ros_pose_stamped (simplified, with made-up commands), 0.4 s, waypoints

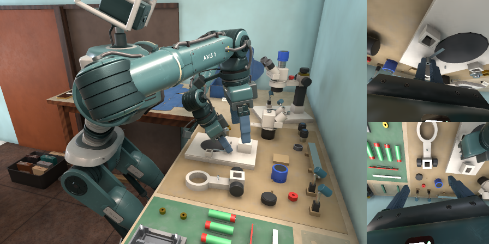R 408 -263 192, 17 2 -99, -13 99 0, 98. L 396 -97 39, 55 10 -83, -18 98 0, 12. Base. Camera 325 -852 472, -9 91 -41, 100 10 -1
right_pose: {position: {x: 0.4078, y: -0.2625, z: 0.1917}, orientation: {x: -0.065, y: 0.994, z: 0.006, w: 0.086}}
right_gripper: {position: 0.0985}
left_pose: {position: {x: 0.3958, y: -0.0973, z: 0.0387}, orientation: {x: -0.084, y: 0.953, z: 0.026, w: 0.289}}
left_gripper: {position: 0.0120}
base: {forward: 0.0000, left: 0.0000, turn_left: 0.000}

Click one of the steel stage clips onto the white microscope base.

right_pose: {position: {x: 0.4074, y: -0.2624, z: 0.1919}, orientation: {x: -0.065, y: 0.994, z: 0.006, w: 0.086}}
left_pose: {position: {x: 0.3943, y: -0.0975, z: 0.0406}, orientation: {x: -0.083, y: 0.952, z: 0.028, w: 0.292}}
left_gripper: {position: 0.0220}
base: {forward: -0.0002, left: 0.0000, turn_left: 0.000}
